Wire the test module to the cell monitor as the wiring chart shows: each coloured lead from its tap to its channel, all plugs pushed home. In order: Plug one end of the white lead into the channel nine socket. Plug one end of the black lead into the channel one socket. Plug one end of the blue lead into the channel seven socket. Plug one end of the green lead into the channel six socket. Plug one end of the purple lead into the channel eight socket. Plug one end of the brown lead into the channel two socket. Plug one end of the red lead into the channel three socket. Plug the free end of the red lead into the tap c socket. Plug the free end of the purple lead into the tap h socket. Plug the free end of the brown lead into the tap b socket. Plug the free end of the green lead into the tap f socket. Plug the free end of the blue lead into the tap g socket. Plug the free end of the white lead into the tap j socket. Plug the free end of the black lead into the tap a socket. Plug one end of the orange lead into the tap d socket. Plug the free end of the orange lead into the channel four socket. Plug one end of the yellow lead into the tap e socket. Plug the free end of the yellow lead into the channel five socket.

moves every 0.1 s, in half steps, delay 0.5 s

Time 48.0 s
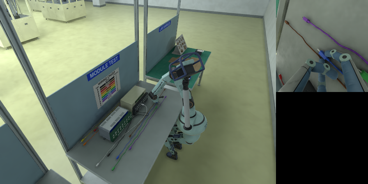C537 R558832639529580553462560430026t500528602i515509646m485508646e591712605

Rt500500499
Rt500500498
hold
hold
hold
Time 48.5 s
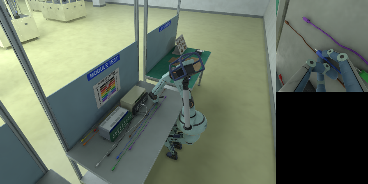C537 R558832639529580553462560430018t500528602i512501645m489500644e591712605

Rt500500501i489499496m513498494
Rt500500502i481495489m519496489
hold
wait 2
Rt500500498i481497489m518498490
hold
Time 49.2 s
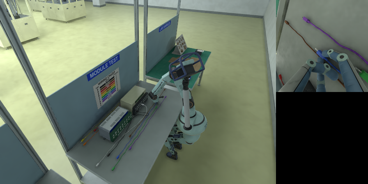C537 R558832639529580553462560430018t500528601i512502645m489501645e591712605

hold
hold
hold
R496476495
R489454490501496502500
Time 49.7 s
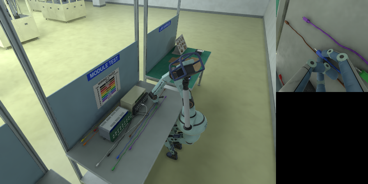C537 R558832639529580553462560430017t500528601i512501645m490499644e591712605

R483450481501486502500
R479456472500476500500
R479462468499468498500
R481466467499464498500
R481470467498462501500
R479474468498462501500
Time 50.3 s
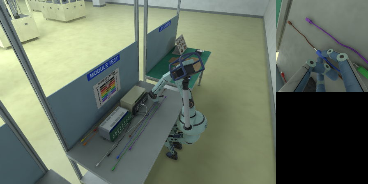C537 R557827638528580553462560429017t500528600i512500644m490499644e595710604

R477478467500464500500
R475482467500464500500
R475486467498462501500
R475490467498462501500
R473492468498464501500
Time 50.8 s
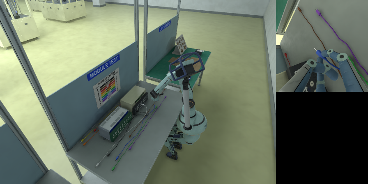C537 R551817630511580559485560421017t500528600i512500644m490499644e605706601

R474496470497464499500
R474498470497462499500
R474500470498462501500
R473500473500464500500
R471502473500464500500
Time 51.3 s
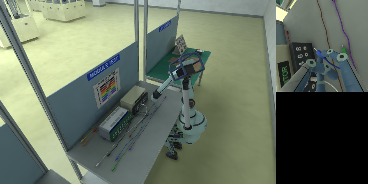C537 R544812621490580559513559421017t500528600i512500644m490499644e612703600

R471502473498462501500
R472504475497462499500
R472504475497462499500
R470506476498462501500
R469506479498462501500
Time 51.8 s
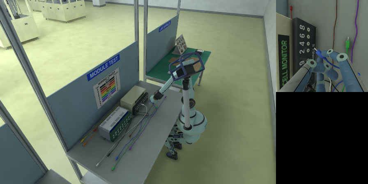C537 R536812613472581551539559429017t500528600i512500644m490499644e615703600

R465510480498464501500
R460522485498474501500
R458532490500484500500
R465534500
R476530506
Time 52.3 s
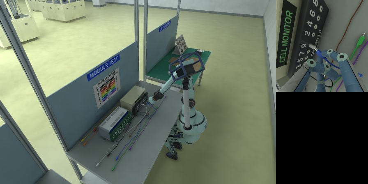C537 R528813605456582538562558447017t500528600i512500644m490499644e616703600

R490518507
R497506503
hold
R500500500
hold
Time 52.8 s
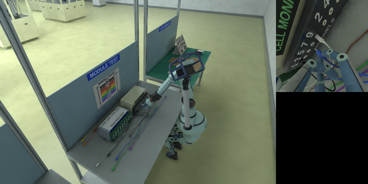C537 R517819602450582528572557460017t500528600i512500644m490499644e606705599

hold
hold
hold
R493498505498498496500
R486498508495498493500
